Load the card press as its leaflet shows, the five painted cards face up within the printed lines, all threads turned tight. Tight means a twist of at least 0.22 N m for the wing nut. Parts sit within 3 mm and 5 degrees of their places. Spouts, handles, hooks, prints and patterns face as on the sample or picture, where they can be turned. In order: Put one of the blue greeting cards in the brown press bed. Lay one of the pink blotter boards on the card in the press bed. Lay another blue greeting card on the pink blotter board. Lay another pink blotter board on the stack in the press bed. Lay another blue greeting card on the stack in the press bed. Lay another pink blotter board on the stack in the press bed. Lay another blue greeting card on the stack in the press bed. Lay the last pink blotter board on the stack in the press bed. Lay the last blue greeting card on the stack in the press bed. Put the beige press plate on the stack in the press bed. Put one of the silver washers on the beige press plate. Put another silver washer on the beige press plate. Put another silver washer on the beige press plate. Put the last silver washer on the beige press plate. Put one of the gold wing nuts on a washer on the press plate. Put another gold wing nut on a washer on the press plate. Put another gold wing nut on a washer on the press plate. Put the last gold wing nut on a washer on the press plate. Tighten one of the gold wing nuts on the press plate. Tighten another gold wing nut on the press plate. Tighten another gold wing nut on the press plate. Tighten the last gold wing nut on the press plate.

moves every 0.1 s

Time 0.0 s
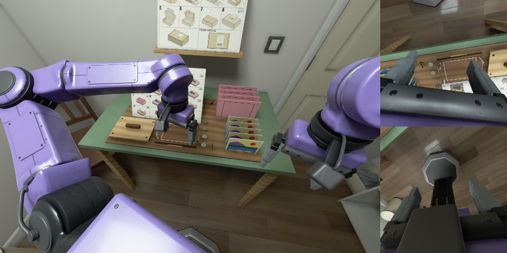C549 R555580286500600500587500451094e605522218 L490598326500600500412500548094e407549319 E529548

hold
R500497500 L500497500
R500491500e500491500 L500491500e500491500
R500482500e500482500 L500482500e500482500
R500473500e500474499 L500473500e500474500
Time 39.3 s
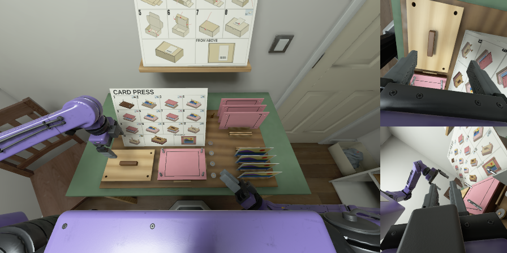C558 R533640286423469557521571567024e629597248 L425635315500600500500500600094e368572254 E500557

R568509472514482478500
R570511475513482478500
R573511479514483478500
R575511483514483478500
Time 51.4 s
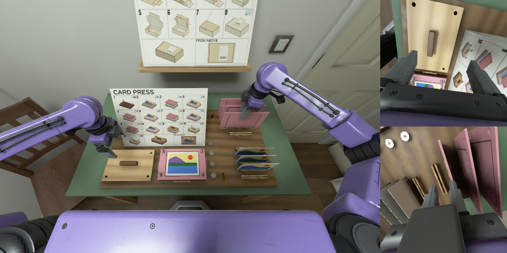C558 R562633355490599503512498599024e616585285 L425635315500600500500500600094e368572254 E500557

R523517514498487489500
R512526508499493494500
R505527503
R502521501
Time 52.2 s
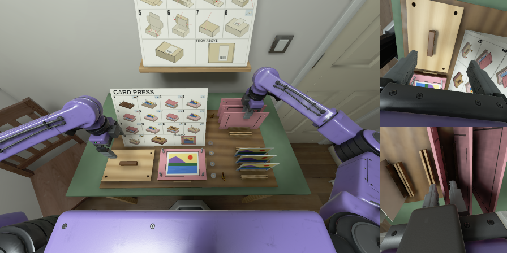C558 R568642358500600500499500600024e613587287 L425636315500600500500500600094e368572254 E500557

hold
R501500500500500500476
hold
hold
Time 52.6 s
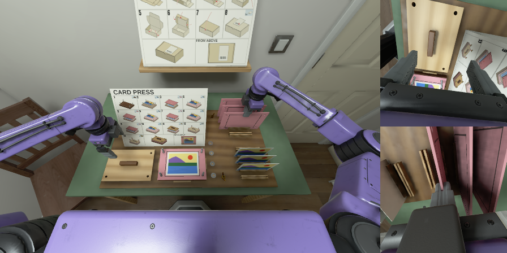C558 R568642358500600500499500600003e613587287 L425636315500600500500500600094e368572254 E500557

R500500500
R500499500
R500495500
R500488500e500498501
R500477499e501494501
R499467497500500502500e503489500
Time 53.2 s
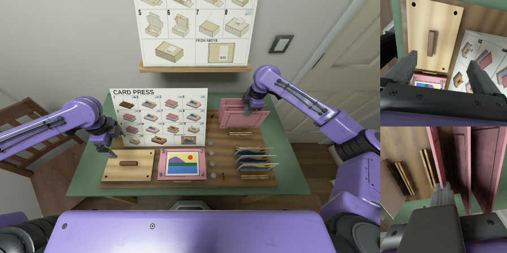C558 R568639358500600500499500600003e614586287 L425635315500600500500500600094e368572254 E500557

R499463490499500509500e510489492
R498464481497501517500
R496468470496502527500
R494472462496504534500
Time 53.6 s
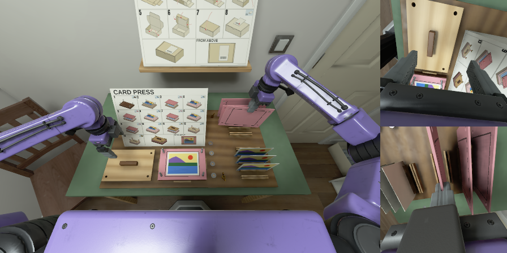C558 R568627353484599498500502600003e619583282 L426636315500600500500500600094e368572254 E500557

R491476458495506539500
R489477457495507542500
R485479458495509542500
R483480460494511542500
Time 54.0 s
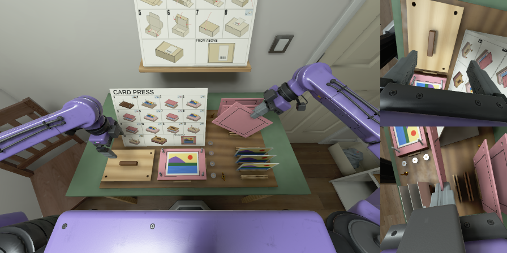C558 R564620339442582497505508600003e629581264 L425635315500600500500500600094e368572254 E500557

R480483462494513541500
R478485464493514541500
R476489467492516539500
R475493470491517538500
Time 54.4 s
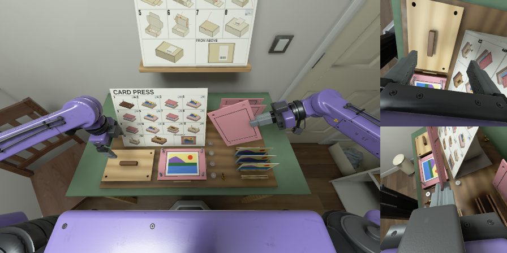C558 R556615327412547503514520597003e634575248 L425635315500600500500500600094e368572254 E500557

R473498473490518536500
R472502475490519535500
R471507477488520533500
R470511479487520531500
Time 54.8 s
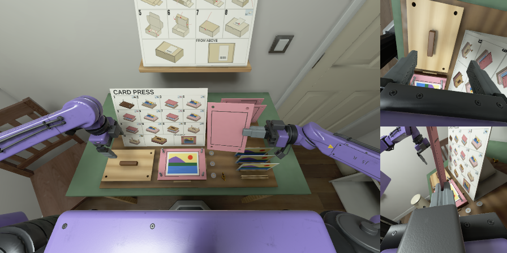C558 R547614318402509520522538590003e634572240 L425635315500600500500500600094e368572254 E500557

R468514481486521529500
R465517482485521528500
R464521483484522526500
R463524484483523525500e493545521
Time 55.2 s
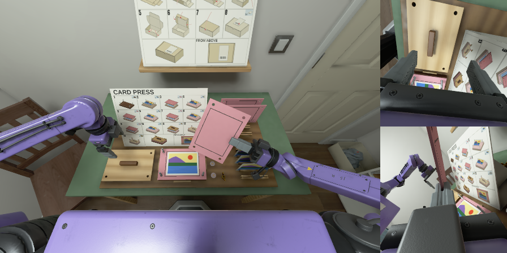C558 R536620312411483543525560576003e634578244 L425635315500600500500500600094e368572254 E500557

R462526485483524523500e487557521
R461528485482524522500e480568517
R460530486481525520500
R459531485479525519500
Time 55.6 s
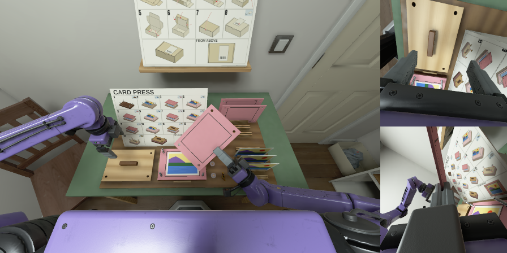C558 R523629307433473569524580555003e628600250 L425636315500600500500500600094e368572254 E500557

R458532485478526518500
R457531483478526518500
R456531482478526517500
R456530481478527517500
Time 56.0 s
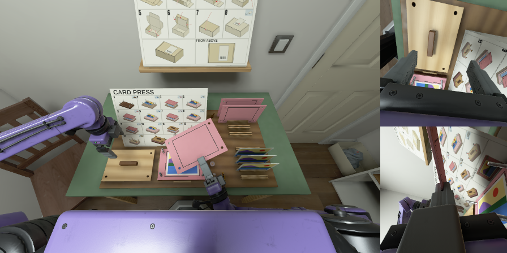C558 R509639301463481591518595527003e610627246 L425636315500600500500500600094e368572254 E500557

R456529480479526516500
R458527480480525515500
R465525482483520512500
R475523487487514509500
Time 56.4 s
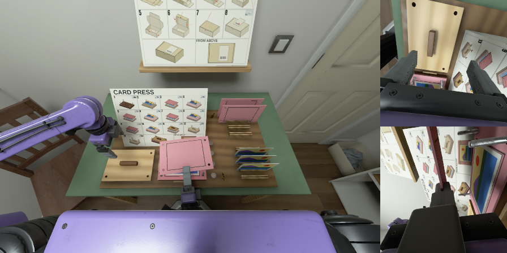C558 R495649295493500600504600501003e582642232 L425636315500600500500500600094e368572255 E500557

R486518492493508505500
R494513497
hold
R500503500
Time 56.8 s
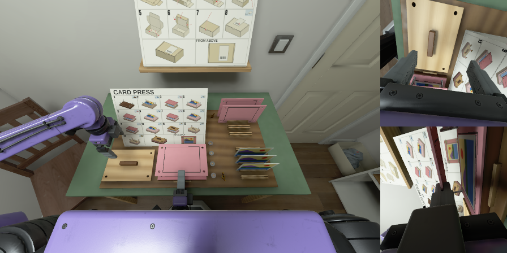C558 R491654293500506600500600494003e574643227 L425636315500600500500500600094e368572254 E500557

hold
hold
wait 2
R500501500
R500503500
